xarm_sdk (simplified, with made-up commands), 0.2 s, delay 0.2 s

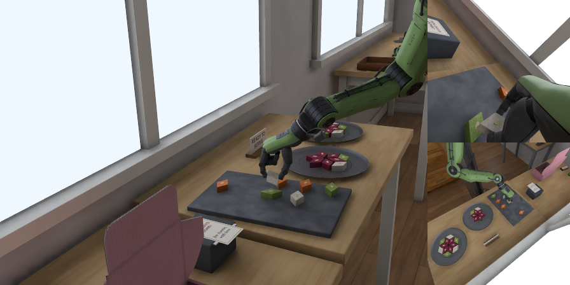R 396 -394 78, 8 -12 -99, 90 -41 12, 16, tips 15 25 124, 15 68 126, 7 44 67, -10 41 60. Base. Camera 880 728 622, -25 -90 -34, -96 29 -5
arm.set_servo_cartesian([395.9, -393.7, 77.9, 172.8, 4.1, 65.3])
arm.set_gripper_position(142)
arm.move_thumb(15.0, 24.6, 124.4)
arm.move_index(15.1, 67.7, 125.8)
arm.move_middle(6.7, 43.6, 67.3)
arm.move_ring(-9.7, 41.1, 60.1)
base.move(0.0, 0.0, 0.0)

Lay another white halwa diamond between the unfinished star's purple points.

arm.set_servo_cartesian([329.1, -464.2, 78.9, 174.0, 6.1, 76.2])
arm.set_gripper_position(13)
arm.move_thumb(15.1, 30.1, 123.4)
arm.move_index(15.8, 61.3, 124.6)
arm.move_middle(6.7, 44.6, 66.5)
arm.move_ring(-9.7, 41.9, 59.2)
